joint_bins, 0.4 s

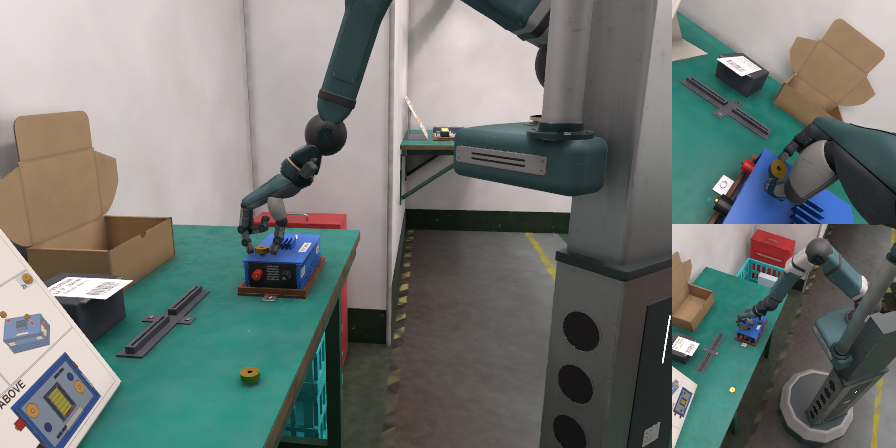R joints -58 46 115 -19 14, 329 472 83, -11 11 -99, 69 73 0, 17, tips 15 25 124, 16 69 126, 7 44 69. Torso joints 719. Base. Camera -556 841 376, 83 -50 -26, -52 -86 -1

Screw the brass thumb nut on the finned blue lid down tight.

125 127 124 137 89 43 128 128 128 128 128 128 128 128 130 128 128 128 128
